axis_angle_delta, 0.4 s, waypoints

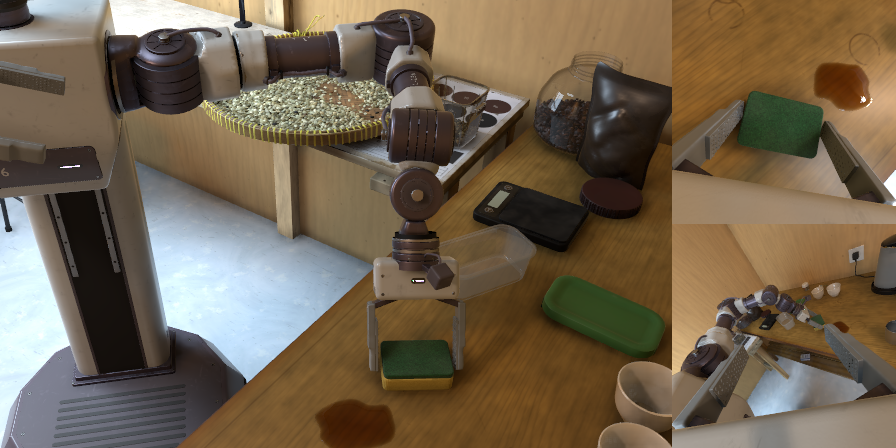R 312 83 372, 4 96 -29, 97 -11 -23, 104. L 440 506 29, 53 -8 -85, -15 -99 0, 104. Camera 1045 280 738, -79 15 -60, 18 98 1

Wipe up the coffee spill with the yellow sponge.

right position: 0.0 0.0 0.0; rotation: 0.77 -0.63 -0.05 0.1
left position: 0.0 0.0 0.0; rotation: 0.15 -0.96 0.22 0.1; gripper: 8.0
